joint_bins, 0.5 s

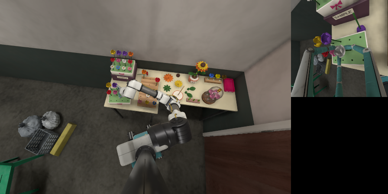R joints 32 22 -44 117 -156 87 28, 533 48 176, 55 26 -79, -71 -35 -61, 32, tips 0 -23 199, 20 11 199, -19 9 199. Torso joints 477. Base. Camera 30 -25 1176, 34 -12 -93, -34 -94 0

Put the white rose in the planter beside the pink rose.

126 129 127 126 127 125 128 24 128 132 127 125 126 126 131 127 127 128 128 128 128
